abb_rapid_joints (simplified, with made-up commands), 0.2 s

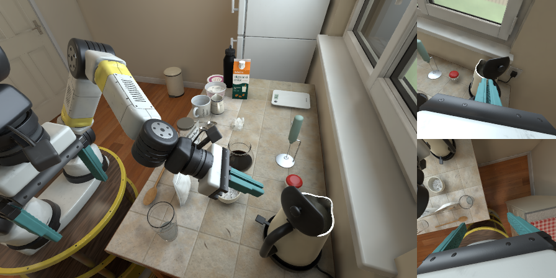R joints -14 7 0 77 -9 98 13, 498 -125 403, 0 0 -100, 0 -100 0, 110. L joints 5 31 37 86 95 -48 80, 809 52 304, 81 17 -56, 20 -98 -1, 5. Camera 798 -226 733, -25 67 -70, 95 30 -5
T_ROB_R: MoveAbsJ [-14.4,6.7,-0.3,77.2,-9.0,98.1,13.1], v10, fine, tool0;
T_ROB_R: g_MoveTo 110.0;
T_ROB_L: MoveAbsJ [5.0,30.9,36.9,86.4,95.0,-47.9,79.6], v10, fine, tool0;
T_ROB_L: g_MoveTo 4.7;

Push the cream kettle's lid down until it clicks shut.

T_ROB_R: MoveAbsJ [-14.4,6.7,-0.3,77.2,-9.0,98.2,13.0], v10, fine, tool0;
T_ROB_L: MoveAbsJ [2.3,36.4,37.1,77.0,96.6,-49.9,73.8], v200, fine, tool0;
T_ROB_L: g_MoveTo 0.0;
